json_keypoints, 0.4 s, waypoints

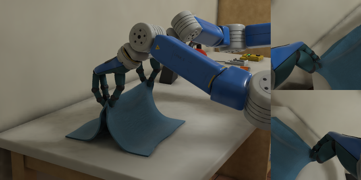R 677 -27 120, 11 -4 -99, 95 -29 11, 0, tips 16 29 123, 21 44 123, 4 43 123. L 745 203 119, 11 -3 -99, -95 29 -12, 0, tips 16 -30 123, 21 -45 124, 4 -44 124. Base. Camera 484 1251 446, 16 -95 -26, -98 -18 2
{"right": {"points": [664.0, -22.7, 239.4, 667.4, -24.2, 119.1, 686.4, -29.9, 121.3], "thumb": [16.0, 29.2, 123.5], "index": [20.6, 44.3, 123.5], "middle": [4.3, 42.9, 123.2]}, "left": {"points": [731.2, 206.5, 237.9, 735.1, 205.5, 117.5, 754.1, 199.8, 119.9], "thumb": [15.6, -29.7, 123.4], "index": [21.2, -45.2, 123.9], "middle": [4.1, -44.0, 123.8]}, "base": [0.0, 0.0, 0.000]}

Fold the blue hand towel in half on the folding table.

{"right": {"points": [697.5, -21.4, 315.3, 713.4, -26.5, 196.0, 732.1, -32.2, 200.5], "thumb": [19.7, 67.7, 105.3], "index": [17.6, 21.9, 109.9], "middle": [5.8, 33.0, 116.9]}, "left": {"points": [765.1, 204.2, 313.2, 781.6, 199.6, 194.0, 800.2, 193.9, 198.5], "thumb": [20.2, -68.0, 105.2], "index": [16.8, -21.7, 109.2], "middle": [5.1, -33.3, 116.9]}, "base": [0.0, -0.1, 0.000]}
